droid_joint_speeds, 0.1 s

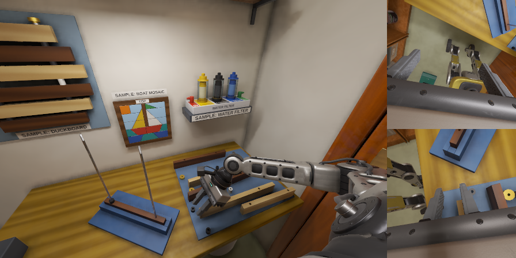R joints 12 68 -34 116 90 -56 -52, 353 -216 101, 12 59 -80, 98 -20 0, 31. L joints 128 55 -89 113 -56 109 -116, 330 220 446, 0 0 -100, 0 -100 0, 110. Torso joints 479. Base. Head -32 29. Camera 117 -48 579, 74 -47 -48, -53 -85 0

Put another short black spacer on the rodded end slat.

[-0.57, 0.37, -0.03, 0.13, 0.18, 0.53, -0.41, 0.72, -0.01, -0.01, -0.01, -0.02, -0.01, 0.00, -0.02, 0.00, -0.002, 0.000, 0.000, 0.00, 0.00, 0.00]
